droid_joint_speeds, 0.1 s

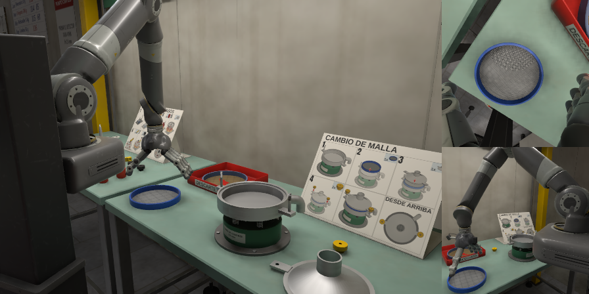R joints 7 45 21 112 -42 34 102, 550 82 94, 1 -2 -100, 29 -96 2, 152, tips 0 -120 156, 30 119 160, 0 117 161, -30 117 161. Torso joints 866. Base. Camera -536 -652 542, 89 38 -25, 39 -92 -2

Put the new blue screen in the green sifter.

[-0.20, 0.04, -0.12, 0.14, -0.02, -0.23, 0.28, 0.00, 0.000, 0.000, 0.000, 0.000, 0.000, 0.000, 0.000, 0.000, 0.000, 0.000, 0.000, 0.000, 0.000, 0.000, 0.000, 0.00]
